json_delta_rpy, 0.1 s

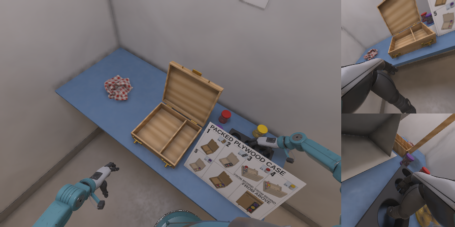R 419 -445 26, -6 6 -100, 69 73 0, 49, tips 15 15 124, 21 79 125, 4 79 125. L 364 324 92, -9 -15 -98, -93 36 3, 96, tips 15 12 123, 21 -106 124, 4 -106 125. Base. Camera 165 136 922, 52 -14 -84, -17 -98 6

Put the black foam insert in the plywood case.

{"right": {"grip": 0.42, "thumb": {"thumb_x": -0.1, "thumb_y": 2.7, "thumb_z": 0.0}, "index": {"index_x": 0.0, "index_y": -2.6, "index_z": 0.0}, "middle": {"middle_x": 0.0, "middle_y": -2.1, "middle_z": 0.0}}}
